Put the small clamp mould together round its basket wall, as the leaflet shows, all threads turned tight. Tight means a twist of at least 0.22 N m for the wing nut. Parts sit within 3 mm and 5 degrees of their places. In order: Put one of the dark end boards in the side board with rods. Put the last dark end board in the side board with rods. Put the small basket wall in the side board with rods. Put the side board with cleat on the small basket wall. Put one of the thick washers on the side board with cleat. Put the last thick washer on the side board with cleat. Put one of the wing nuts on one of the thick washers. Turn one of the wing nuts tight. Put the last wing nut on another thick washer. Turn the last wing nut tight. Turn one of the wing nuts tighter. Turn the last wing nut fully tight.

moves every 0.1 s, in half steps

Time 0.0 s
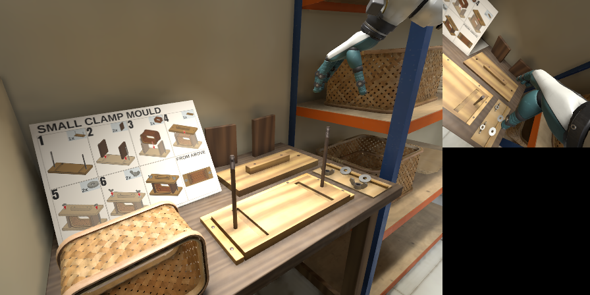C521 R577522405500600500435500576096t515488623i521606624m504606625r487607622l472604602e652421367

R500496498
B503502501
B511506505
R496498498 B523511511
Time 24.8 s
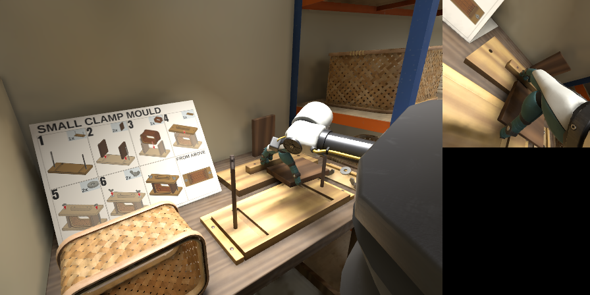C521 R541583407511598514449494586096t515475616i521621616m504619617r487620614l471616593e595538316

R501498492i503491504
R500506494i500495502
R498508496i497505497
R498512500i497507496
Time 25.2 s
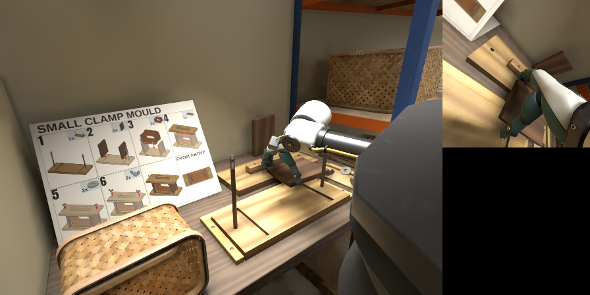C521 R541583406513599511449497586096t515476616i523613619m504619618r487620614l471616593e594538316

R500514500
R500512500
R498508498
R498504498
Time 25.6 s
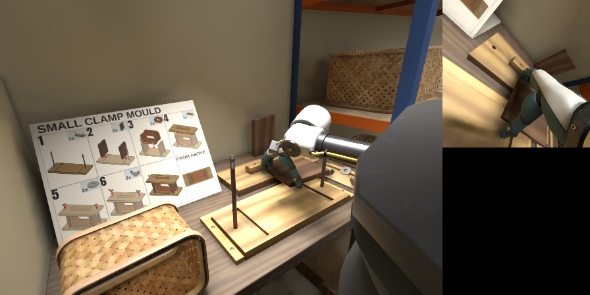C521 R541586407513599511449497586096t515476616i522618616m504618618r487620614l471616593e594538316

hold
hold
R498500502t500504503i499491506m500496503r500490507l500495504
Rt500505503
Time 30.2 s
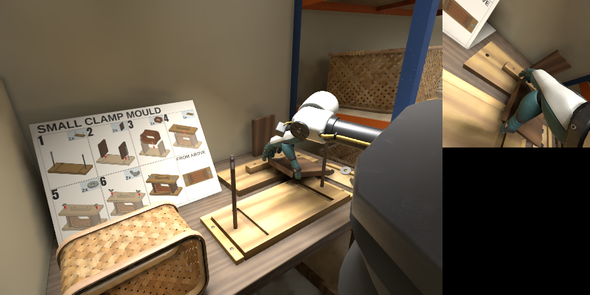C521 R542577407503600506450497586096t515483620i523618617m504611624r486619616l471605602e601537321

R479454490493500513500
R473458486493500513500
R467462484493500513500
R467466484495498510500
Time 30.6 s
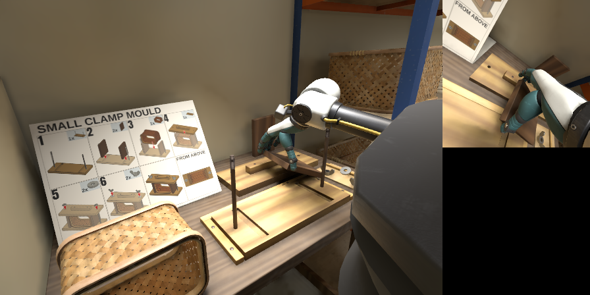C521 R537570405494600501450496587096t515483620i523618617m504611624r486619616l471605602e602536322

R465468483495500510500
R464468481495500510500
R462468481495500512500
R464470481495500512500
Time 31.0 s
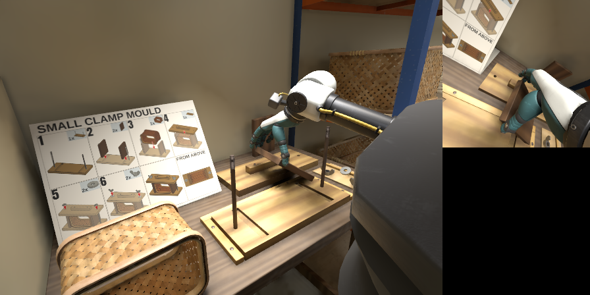C521 R530565402487599498450496587096t515483620i523618617m504611624r486619616l471605602e598537322

R467468482493500515500
R471468486493500515500
R481466491493500515500
R496468498493500515500
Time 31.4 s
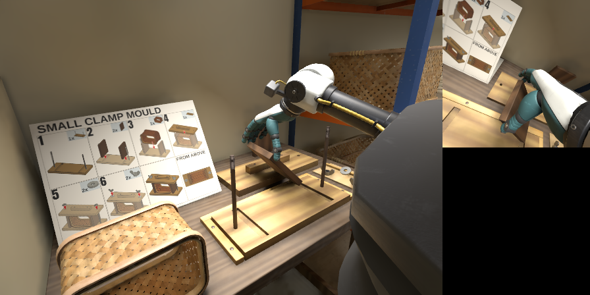C521 R524559399478597493451495587096t515483620i523618617m504611624r486619616l471605602e596537322

R512472505493500515500
R527474512493500517500
R537478515493500517500
R541480517493500517500
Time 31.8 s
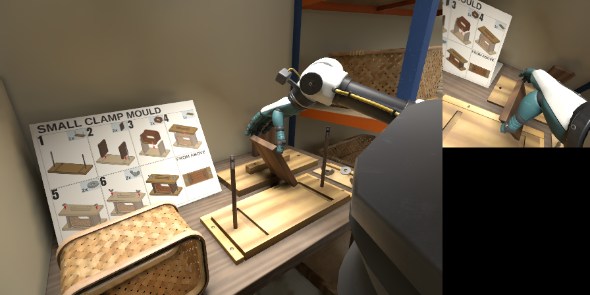C521 R528555401468594489451494587096t515483620i523618617m504611624r486619616l471605602e609533329

R544484519491500515500
R544486519491500515500
R546490521491500515500
R544494519493500515500
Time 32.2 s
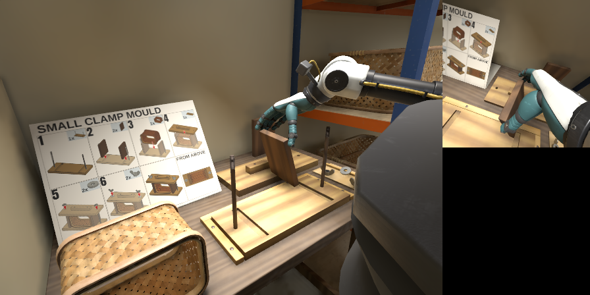C521 R536552405459590484452494587096t516483620i523618617m504610624r486619616l471605602e628521337

R539498517495500512500
R531500516495500512500
R519500511
hold
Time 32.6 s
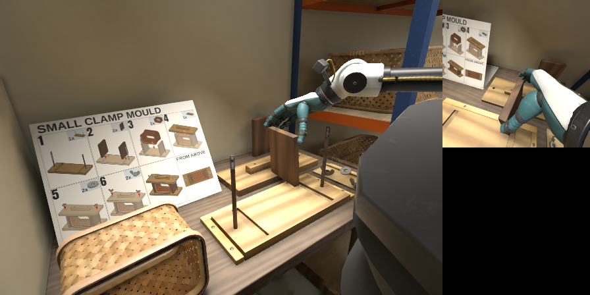C521 R543552408452586481452493588096t516482620i523618617m504610624r486619616l471605602e638509342

hold
hold
R502498502
R508498503
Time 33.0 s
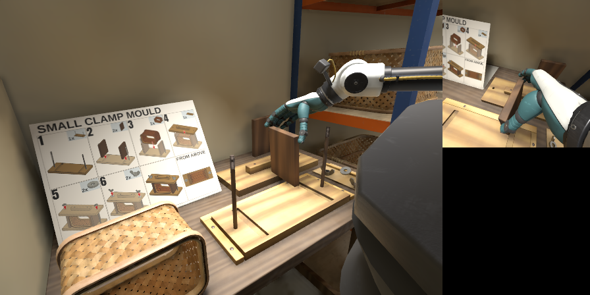C521 R543552408452586481452493588096t516482620i523618617m504610624r486619616l471605602e639508343

R512500505
R510500505
hold
R500498500
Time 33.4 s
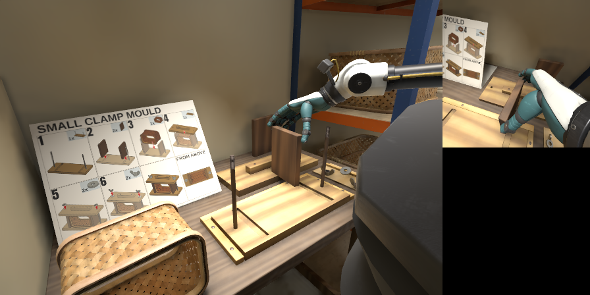C521 R545552409452586481452493588096t516482620i523618617m504610624r486619616l471605602e641505344

R498498498
hold
hold
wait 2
R496500500
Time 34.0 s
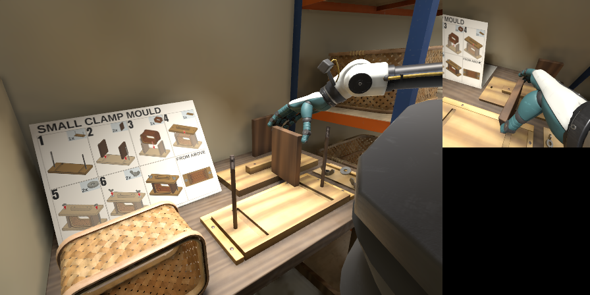C521 R545552409452586481452493588096t516482620i523618617m504610624r486619616l471605602e641505344

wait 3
Rt500502501i500502499m500498501
Rt501500500i500501500m500499500
Rt500498499i500502499m500502499r500502498l500502498
Rt498496498i500503497m500505497r500505497l500504497
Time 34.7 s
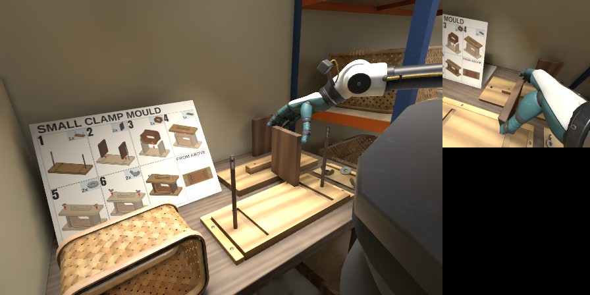C521 R545552409452586481452493588096t516480619i523620616m504611624r486620615l472605602e641505344

Rt503491494i500509492m500511492r500509492l500513490
Rt500487490i499509492m500514489r501506494l498517485
Rt500490492i499503497r501504494
Rt498496496m500507495r501501498l499507493
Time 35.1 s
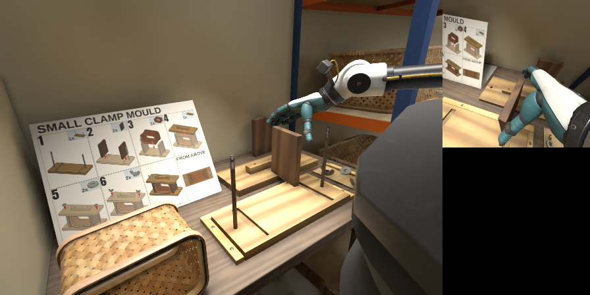C521 R545552409452586481452493588096t516467610i522627609m504625613r487628608l471619591e641506344

Ri499498501
Rt499500500m500501499
Rr500499500
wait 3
R498490498
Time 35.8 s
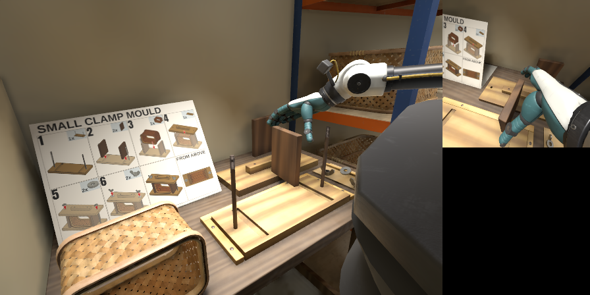C521 R545552409452586481452493588096t515467610i521626610m504627611r487627608l470622587e641506344

R496476498
R496460498
R498452500
R500452498
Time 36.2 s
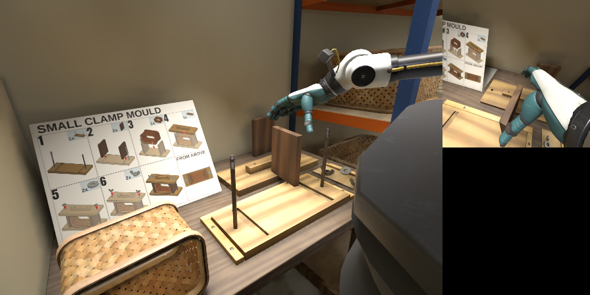C521 R545547409452586481452493588096t515467610i521626610m504627611r487627608l470622587e643499347

R500462498
R498474496
R496486498
hold
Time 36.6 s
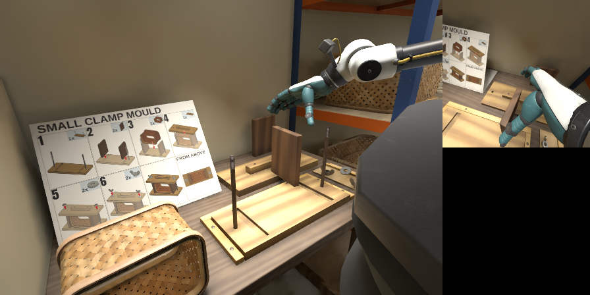C521 R545541409452586481452493588096t515467610i521626610m504627611r487627608l470622587e646490351

hold
hold
R494494500504492498500t500503503i500495504m500494505r500495505l501494506
R490492501508484495500t500510507i500489508m500488509r500489509l501489510
R484490503514474493500t500512508i500489508m500488509r500488509l501489510
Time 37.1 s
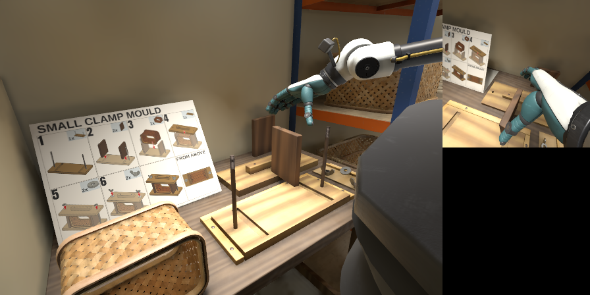C521 R544541409454586481450492586096t515469612i521623612m504624614r487624610l471619591e645491352

R482488503517468491500i500490508m500488508r500487508l501490508
R480488505519462491500t500505503i500490507m500488506r500487506l501489507
R482488505517462491500t500503501i500488506m500487503r500488504l501489507
R484490505517460491500t500504502i500484504m500488502r500489502l500491505
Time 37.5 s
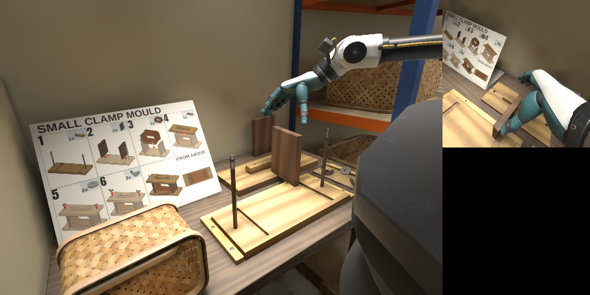C521 R542539410464591481430486570096t515481619i521608623m504605625r487605621l472602603e640496353

R488492505517462491500t500508504i500488502m500487501r500487500
R490492505517460491500t500511504i500489500m500487500r500488500l500493503
R490492505517460491500t500512503i500488500m500488500r500488500l500492503
R492492505517460491500t500510502i500488500m500488500r500488500l500493503
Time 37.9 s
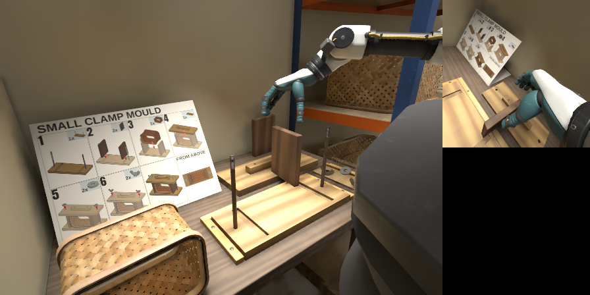C521 R540539411472595483416485551087t515490623i521593625m504591625r488592621l472595607e634500356

R494492504515460491500t500514500i500487500m500489500r500488500l500490502
R496492506513460491500t500513500i500495500m500495500r500495500l500493501
R496492506513460491500t500511500i500495500m500496500r500496500
R498494506514460493500t500512500l500497499
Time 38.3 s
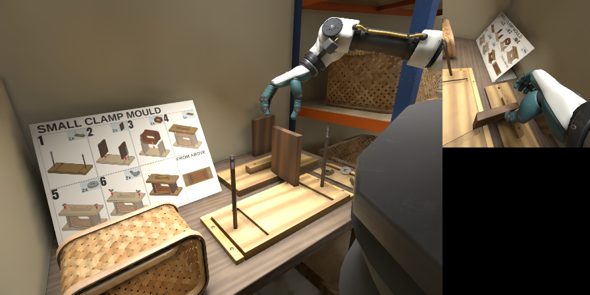C521 R540538413483598487404486523058t515507624i521580625m504580625r488580622l472584610e626504358

R498494506514460493500t501508500i500494499m500496499l500497500
R500494506514460493500t500503500i500499500m500499500l500497500
R500494504511460491500t500506500i500497500m500498500
R502496504511458491500t500502500i500502500m500501500
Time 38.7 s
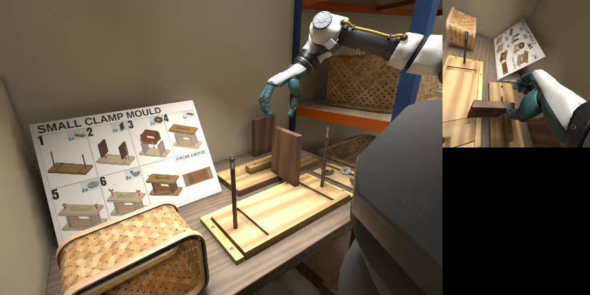C521 R540537415490599492401490496047t515515624i521576625m504577625r488578622l472580609e617506361

R502498504511458491500t500501500
R502500502511460491500i500502500
R502504502509462491500
R502508500508466493500
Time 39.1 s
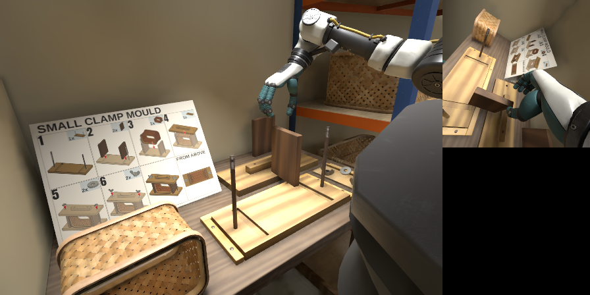C521 R541538416497600497405497469047t515516624i521578625m504578625r488578622l472580609e607508363

R502510500508472493500
R502518498506482496500
R500522498
R500518496
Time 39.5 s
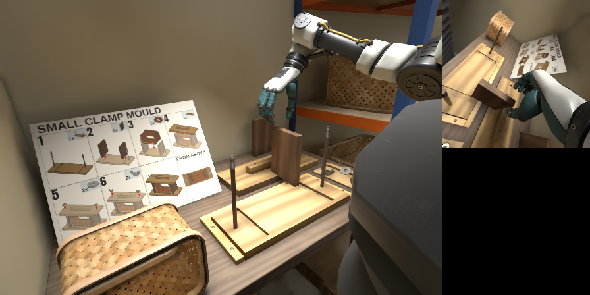C521 R541542416500600500410500457047t515516624i521578625m504578625r488578622l472580609e602510364

R500506498500500500500
hold
hold
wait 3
R502494496
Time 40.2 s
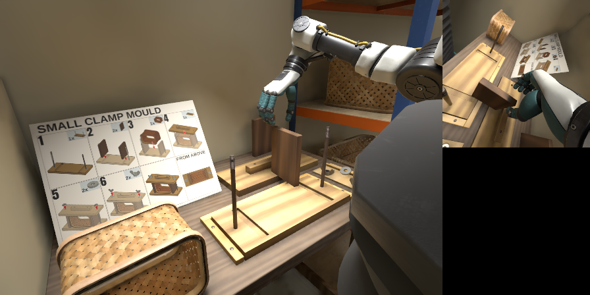C521 R541543416500600500410500457047t515516624i521578625m504578625r488578622l472580609e601510363

hold
hold
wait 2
Rt500497500i500504501m500502500
Rt500489501i500511502m500509501r500505501l500502500
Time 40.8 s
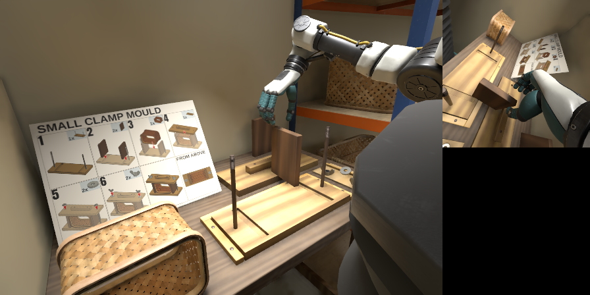C521 R542543416500600500410500457050t515514625i521580626m504579625r488578622l472580609e602510363

Rt500479501i500521501m500519502r500512501l500508499
Rt500476499i500520499m500524501r500523501l500517496
Rt500483497i500514497m500519499r500519499l500519494
Ri500507498r500513499
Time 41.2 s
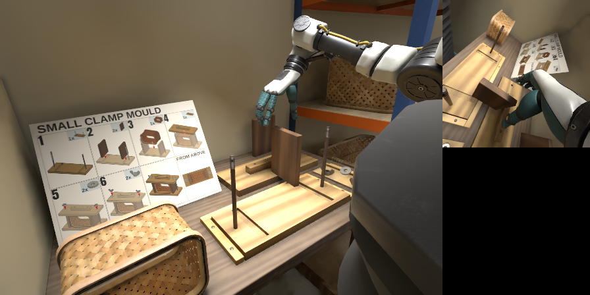C521 R542543416500600500410500457096t515490624i521602626m504604626r487601622l472599605e602510363

Rr500507499
Rl500502499
Rl500502499
Rt500504501i500498501m500498500r500499500l500501500
R500504496t500517502i500488501m500488500r500489500l500493504
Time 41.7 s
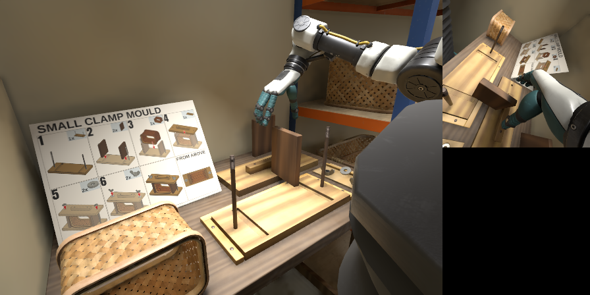C521 R542543416500600500410500457096t515490624i521604625m504605625r487605622l472603603e602510363

R500512496t500516501
R500520494t500513500i500489500m500488500r500489499l501492504
R500520496t500510500i500490500m500488500r500489500l501490503
R500520496t500512500i500489500m500488500r500488500l500489502
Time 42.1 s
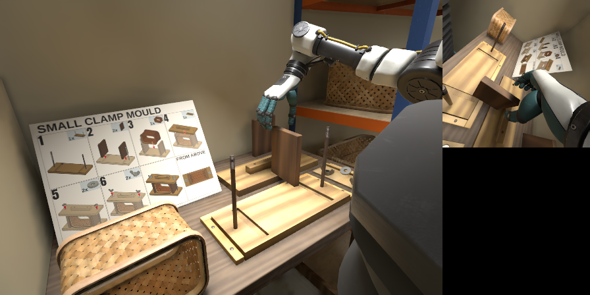C521 R542546416500600500410500457068t515507624i521589626m504590625r488591621l473592608e601511362

R498518496t500507500i500489500m500488500r500488500l500492501
R498516496t500504500i500496500m500495500r500495500l500495500
R500514496t500502500i500496500m500496500r500495500l500495500
R502512498t500506499i500497499
